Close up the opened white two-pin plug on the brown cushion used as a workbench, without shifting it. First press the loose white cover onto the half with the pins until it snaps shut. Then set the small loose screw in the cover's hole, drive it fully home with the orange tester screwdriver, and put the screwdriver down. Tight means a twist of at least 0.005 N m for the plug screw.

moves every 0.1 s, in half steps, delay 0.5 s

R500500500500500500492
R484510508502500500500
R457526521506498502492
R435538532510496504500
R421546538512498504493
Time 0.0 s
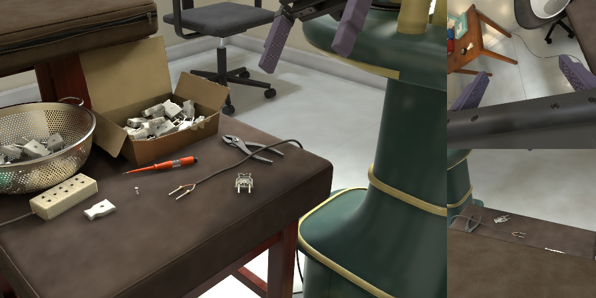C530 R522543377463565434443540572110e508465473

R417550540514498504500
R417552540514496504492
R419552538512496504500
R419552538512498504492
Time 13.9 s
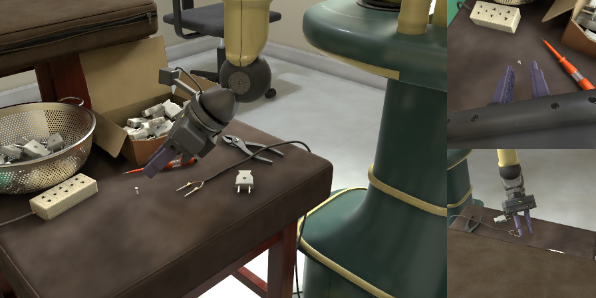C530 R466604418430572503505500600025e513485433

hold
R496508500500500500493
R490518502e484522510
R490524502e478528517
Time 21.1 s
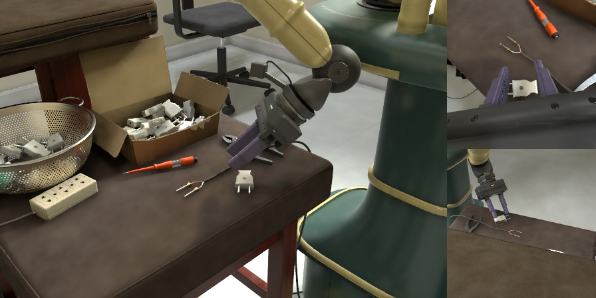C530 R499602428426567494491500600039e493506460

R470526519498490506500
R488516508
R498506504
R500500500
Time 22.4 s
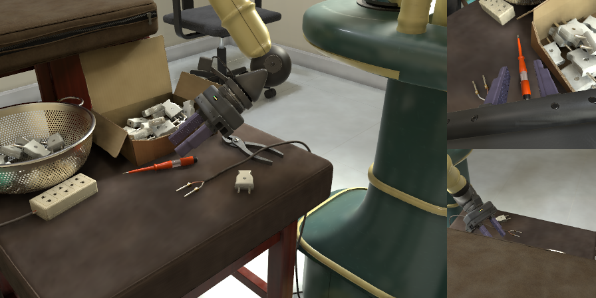C530 R477606441423557472466500594039e488509487

hold
R500502500
R500500500500502500468
hold
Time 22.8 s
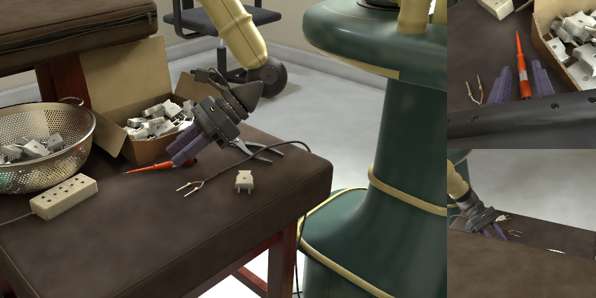C530 R475612440423557472466500594033e488514485

hold
hold
hold
hold
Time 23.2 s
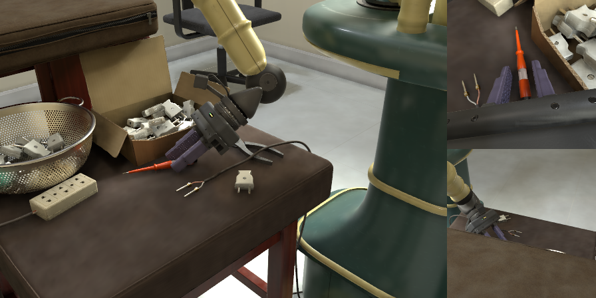C530 R475614440423557472466500594033e487515485

R506476504507500480500
R512454506515500458500
R516446506519500449500e542342497
R516454506519498447500e553352479
R514460504517500450500
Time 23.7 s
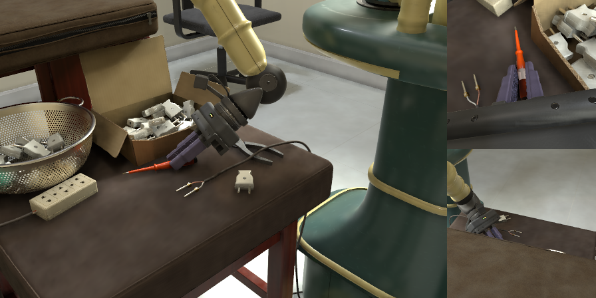C530 R475614439423557473467500594014e487515485

R512462502517500454500
R508472498511500464500
R502482496505500478500
R498490500504500488500
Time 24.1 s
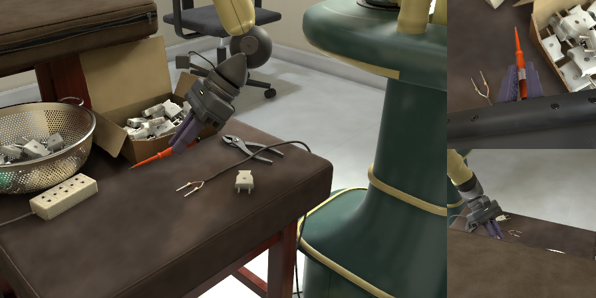C530 R477604441446582482466499594014e495486484

R502494502506500488500
R504496502506500488500
R500492498504500490500
R502498500504500488500
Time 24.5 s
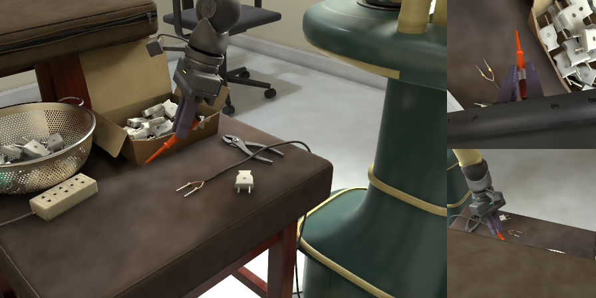C530 R479598441470595489466500594014e505469473

R504500500504500488500
R498490496504500490500e557510382
R494480494506500484500e563524374
R494478494509500474500e545536399
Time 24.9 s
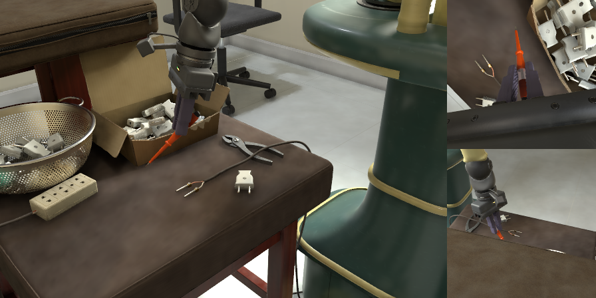C530 R479597442478597492466500594014e511465461

R496482502513500466500e520544433
R496486502517500460500e497554454
R494488500519500453500e477568469
R492492498519500449500e463584477
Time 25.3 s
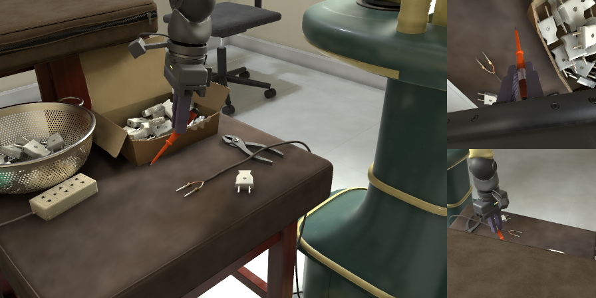C530 R479595440488599494466501594014e522468438

R492496500517500452500e452588493
R498502500513500464500
R504510502507500478500
R506514502502500490500
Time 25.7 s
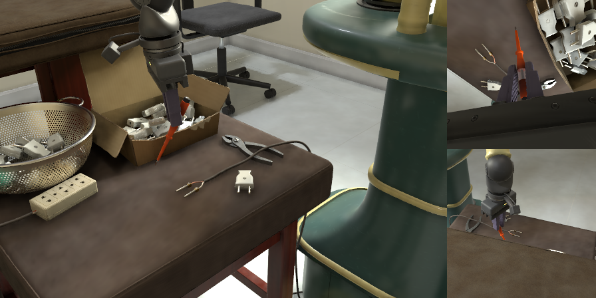C530 R478592440518598506466500594014e523479426

R502516500
hold
R500508500
hold
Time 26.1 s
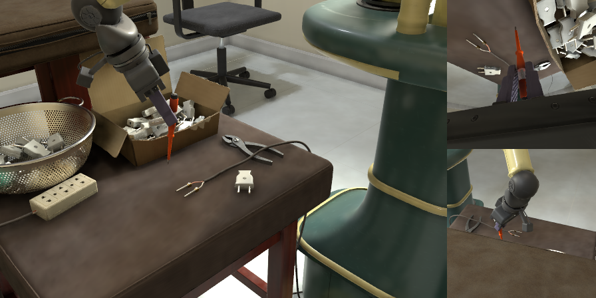C530 R477592440543589516466499594014e515494425

hold
R498506498496500506509
R496506498494500512500
R494506496493500520500
R492506496493500524509
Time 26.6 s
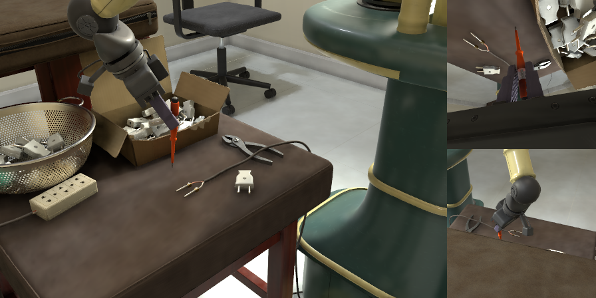C530 R477593440545588516466500594014e514495426

R490506496491500526500
R492504496491500524500
R492504496491500524500
R492504496491500526500
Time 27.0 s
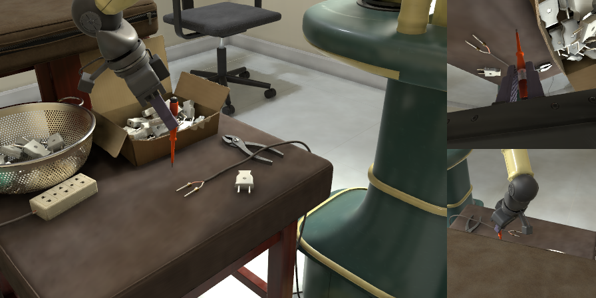C530 R476593440538592514466500594015e516492425

R492504496491500526500
R492502496491500524500
R494500496492500518500
R496500498494500514500
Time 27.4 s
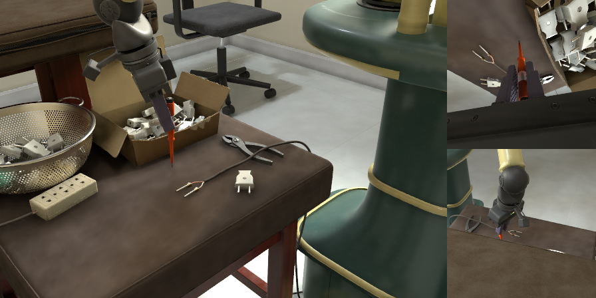C530 R474594440520598507467500594015e520485425

hold
hold
hold
R500500500500500500490
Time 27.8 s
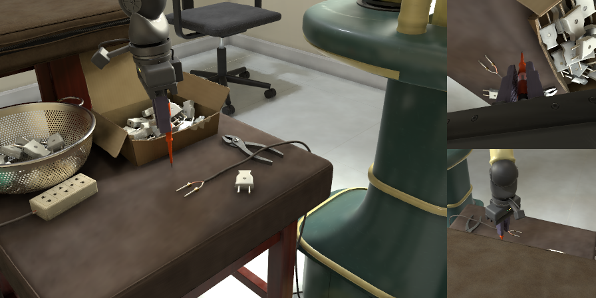C530 R473595439503600501467500594015e523478427

R500498500
R500494500
R502488500500494500500
R508482494500468500500
R516480490500440500500
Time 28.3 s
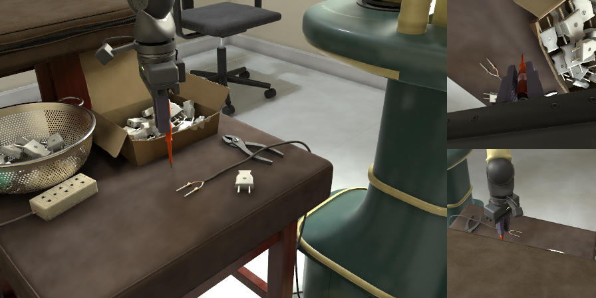C530 R473595439500600500467500594015e523477428

R520484487502420500500
R524488487500410500500e508472518
R526490487500406500500e505472522
R526492489500406500500e503472526
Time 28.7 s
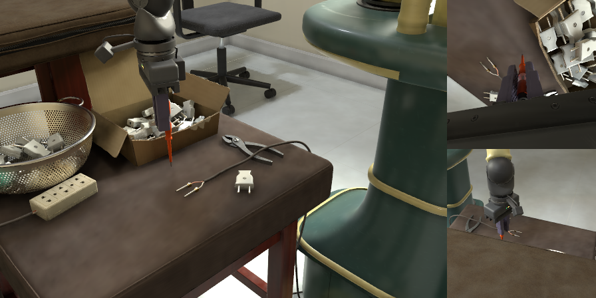C530 R473593439500600500462500592014e524474429

R526494489500406500500
R526494491500406500500
R528494493500406500500
R528494493500406500500
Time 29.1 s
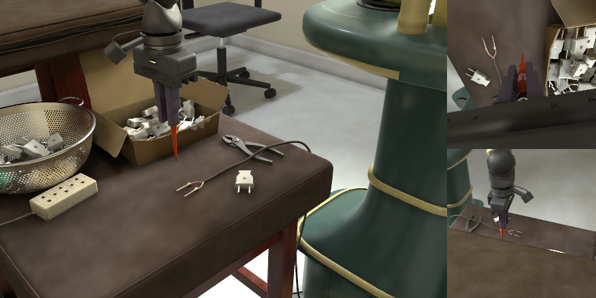C530 R478590436500600500415500553014e526468433

R526496495500404500500
R524496495500404500500
R524498495500406500500
R524496495502406500500
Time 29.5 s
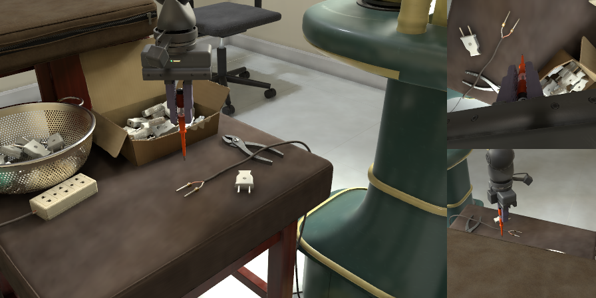C530 R483588434500600500401500484014e525463440

R522496499502406500500
R522498499500406500500
R520498497500406500500
R518496498500406500500
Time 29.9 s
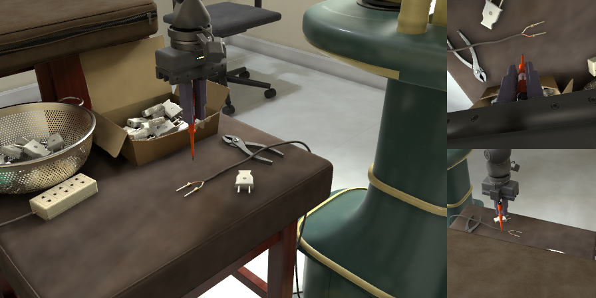C530 R489588433500600500437500422014e524460446

R518498498500406500500
R516500498500404500500
R514500496502404500500
R514498496502406500500
